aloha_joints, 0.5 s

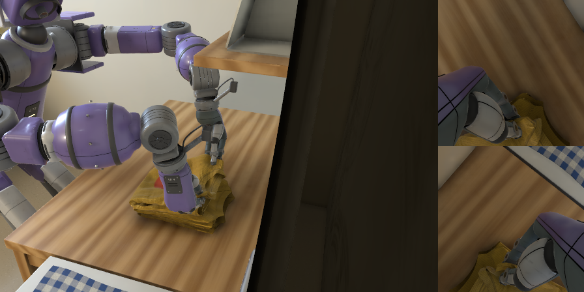R joints 116 33 -80 67 89 -79 111, 656 -122 97, -1 76 -65, 26 -62 -74, 0, tips 15 37 125, 21 52 126, 3 49 126, -13 47 122. L joints 128 29 -99 83 90 -68 153, 628 35 97, 24 -72 -65, -4 -67 74, 0, tips 15 -38 125, 21 -53 126, 4 -53 126, -12 -47 122. Torso joints 325. Base. Camera 933 -708 592, -32 81 -49, 92 38 3
[2.226, 0.501, -1.725, 1.451, 1.573, -1.192, 2.669, 0.00, 0.015, -0.038, 0.125, 0.021, -0.053, 0.126, 0.004, -0.053, 0.126, -0.012, -0.047, 0.122, 2.033, 0.577, -1.389, 1.163, 1.554, -1.386, 1.936, 0.00, 0.015, 0.037, 0.125, 0.021, 0.052, 0.126, 0.003, 0.049, 0.126, -0.013, 0.047, 0.122, 0.325, 0.000, 0.000, 0.000]

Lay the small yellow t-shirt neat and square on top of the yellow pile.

[2.284, 0.562, -1.758, 1.681, 1.406, -1.177, 2.836, 0.00, 0.021, -0.080, 0.103, 0.019, -0.028, 0.114, 0.005, -0.041, 0.119, -0.012, -0.048, 0.122, 2.023, 0.727, -1.378, 1.457, 1.463, -1.299, 2.045, 0.00, 0.021, 0.078, 0.104, 0.018, 0.028, 0.114, 0.005, 0.035, 0.119, -0.012, 0.047, 0.122, 0.325, 0.000, 0.000, 0.000]
